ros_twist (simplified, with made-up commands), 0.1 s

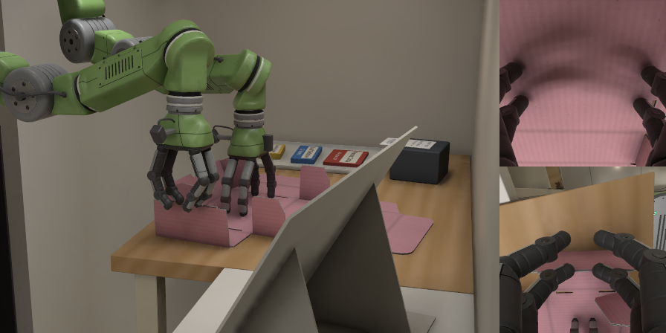R 541 -229 85, -1 -7 -100, -100 8 0, 21, tips 19 -18 146, 18 18 147, -18 17 145, -18 -17 146. L 565 27 16, 1 0 -100, 9 100 0, 113, tips 18 63 147, 18 -65 147, -18 -65 147, -18 63 147. Base. Camera 1073 -1337 464, -34 91 -25, 94 35 0

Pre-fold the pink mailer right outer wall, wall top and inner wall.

right_twist: {linear: {x: 0.011, y: 0.080, z: -0.011}, angular: {x: 0.00, y: 0.00, z: 0.00}}
right_gripper: {position: 0.044}
right_thumb: {thumb_x: 0.000, thumb_y: -0.058, thumb_z: 0.000}
right_index: {index_x: 0.000, index_y: 0.054, index_z: 0.000}
right_middle: {middle_x: 0.000, middle_y: 0.082, middle_z: 0.000}
right_ring: {ring_x: 0.000, ring_y: -0.080, ring_z: -0.001}
left_twist: {linear: {x: 0.000, y: 0.000, z: 0.000}, angular: {x: 0.00, y: 0.00, z: 0.00}}
left_gripper: {position: 0.098}
left_thumb: {thumb_x: 0.000, thumb_y: 0.000, thumb_z: 0.000}
left_index: {index_x: 0.000, index_y: 0.000, index_z: 0.000}
left_middle: {middle_x: 0.000, middle_y: 0.000, middle_z: 0.000}
left_ring: {ring_x: 0.000, ring_y: 0.000, ring_z: 0.000}
cmd_vel: {linear: {x: 0.000, y: 0.000}, angular: {z: 0.00}}
